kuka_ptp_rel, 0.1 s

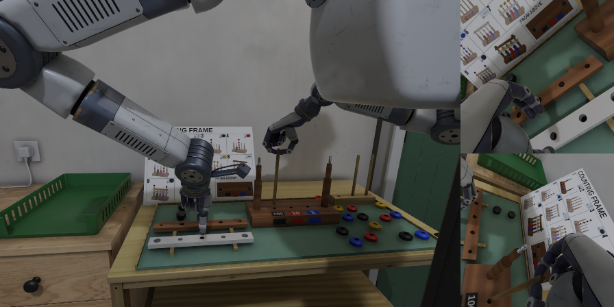R joints 43 23 -65 108 42 -65 11, 458 55 219, 3 3 -100, 50 86 4, 0, tips 18 35 106, 19 56 108, 6 45 65, -10 42 58, -22 41 52. L joints 31 71 -95 123 -13 -53 100, 328 287 77, 0 0 -100, -100 0 0, 46, tips 15 -16 124, 24 -77 125, 7 -77 125, -10 -40 66, -22 -39 60. Torso joints 876. Base. Camera -254 295 411, 96 -13 -25, -13 -99 2

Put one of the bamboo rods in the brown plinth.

R: PTP_REL {A1 -0.17, A2 0.08, A3 -0.08, A4 -0.11, A5 -0.10, A6 0.26, A7 -0.09}
R: GRIP(0.0)
L: GRIP(46.1)
